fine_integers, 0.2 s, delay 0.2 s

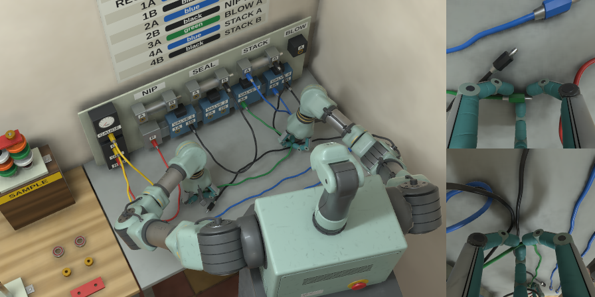R 542 -114 28, -4 22 -97, -93 34 12, 5, tips 0 -11 132, 10 5 134, -8 5 133. L 441 212 0, -4 -6 -100, -56 83 -3, 25, tips 0 19 133, 18 -10 133, -18 -10 132. Base. Camera -428 312 1761, 50 -10 -86, -21 -98 -1
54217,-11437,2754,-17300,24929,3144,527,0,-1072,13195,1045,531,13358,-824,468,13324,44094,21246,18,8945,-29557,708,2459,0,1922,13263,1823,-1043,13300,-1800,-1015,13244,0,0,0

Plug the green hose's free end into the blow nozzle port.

53825,-11095,2610,-16961,25142,3124,720,0,-1972,13195,1544,832,13058,-1424,868,13125,44603,21239,-420,8958,-29571,695,236,0,1701,13088,969,-591,12916,-1039,-579,12977,-10,-12,0
